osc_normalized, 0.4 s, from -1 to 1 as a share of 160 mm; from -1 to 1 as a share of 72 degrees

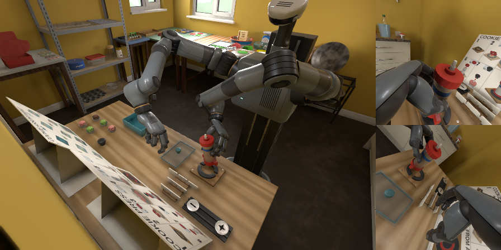R 584 -203 136, 22 0 -98, -4 100 -1, 60, tips 17 9 124, 27 85 125, 6 85 124, -13 40 67. L 440 -38 111, 74 2 -67, -14 -97 -19, 36, tips 17 -19 123, 26 -72 125, 6 -73 125, -14 -43 56. Base. Camera 893 229 647, -60 -51 -62, -66 75 2

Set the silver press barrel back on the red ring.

[0.000, 0.000, 0.000, 0.000, 0.000, 0.000, -0.25, 0.000, 0.000, 0.000, 0.000, 0.000, 0.000, 0.000, 0.000, 0.000, 0.000, 0.000, 0.000, 0.062, 0.085, -0.097, -0.131, -0.085, 0.119, 0.54, 0.000, 0.000, 0.000, 0.000, 0.000, 0.000, 0.000, 0.000, 0.000, 0.000, 0.000, 0.000, 0.000, 0.000, 0.000]
